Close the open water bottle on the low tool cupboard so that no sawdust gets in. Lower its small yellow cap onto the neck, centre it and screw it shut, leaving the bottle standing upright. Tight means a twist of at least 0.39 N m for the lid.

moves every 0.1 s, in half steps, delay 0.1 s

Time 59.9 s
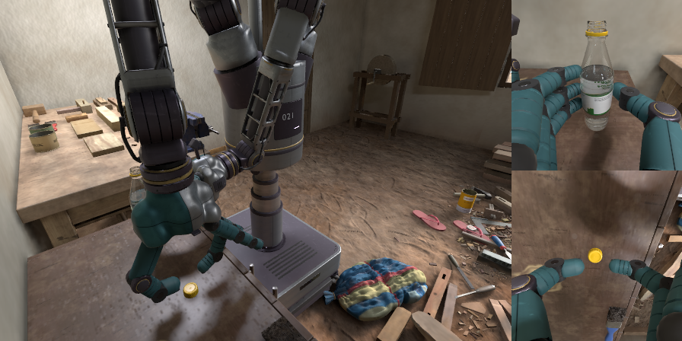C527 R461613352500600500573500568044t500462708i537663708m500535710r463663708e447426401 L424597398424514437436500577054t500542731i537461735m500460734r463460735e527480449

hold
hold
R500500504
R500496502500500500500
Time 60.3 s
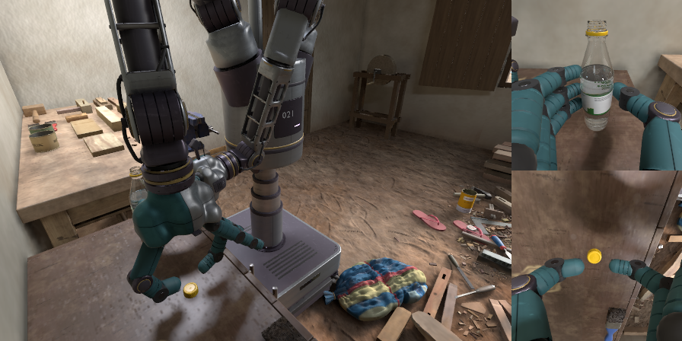C527 R461613352500600500573500568044t500462708i537663708m500535710r463663708e447425400 L424597399424514437436500577054t500542731i537461735m500460734r463460735e528480449

R500494502
hold
hold
hold
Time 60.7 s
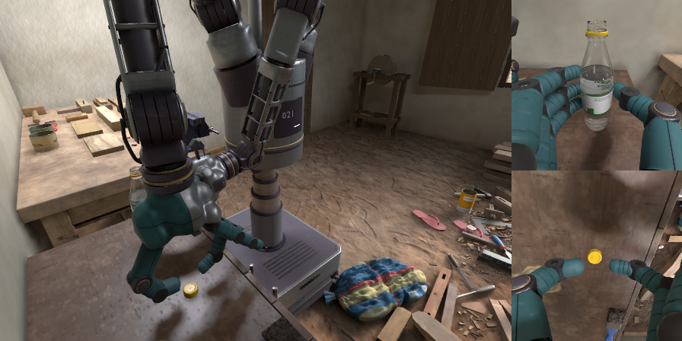C527 R461613352500600500573500568044t500462708i537663708m500535710r463663708e447425400 L424597398424514437436500577054t500542731i537461735m500460734r463460735e528479449

hold
R500498502
R500502502
R498506502
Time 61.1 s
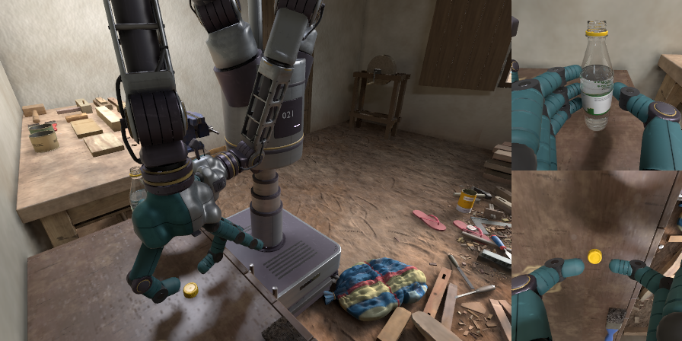C527 R461613352500600500573500568044t500462708i537663708m500535710r463663708e447426400 L424597399424514437436500577054t500542731i537461735m500460734r463460735e528479449

R498508502
R498508502
R498508502
R498508502
